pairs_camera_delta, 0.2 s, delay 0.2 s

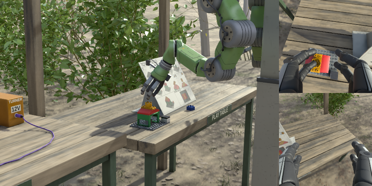R 615 -241 2533, -43 42 80, 84 -13 52, 126, tips 18 -74 147, 18 74 147, -18 74 147, -18 -74 147. L 44 0 2070, -47 79 39, 43 -18 89, 45, tips 18 31 147, 18 -30 147, -18 -32 149, -18 30 146. Base. Camera 585, 0 -98 -21

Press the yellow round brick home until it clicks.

R: position x=+0 y=+0 z=+0 index index_x=+0 index_y=+0 index_z=+0 middle middle_x=+0 middle_y=+0 middle_z=+0 ring ring_x=+0 ring_y=+0 ring_z=+0 | L: position x=+0 y=-14 z=-3 rotation rx=+0.2 ry=-0.1 rz=+0.0 grip=+12 thumb thumb_x=+0 thumb_y=+8 thumb_z=+0 index index_x=+0 index_y=-8 index_z=+0 middle middle_x=+0 middle_y=-7 middle_z=-2 ring ring_x=+0 ring_y=+8 ring_z=+0 | base forward=+0 left=+0 turn_left=+0.0
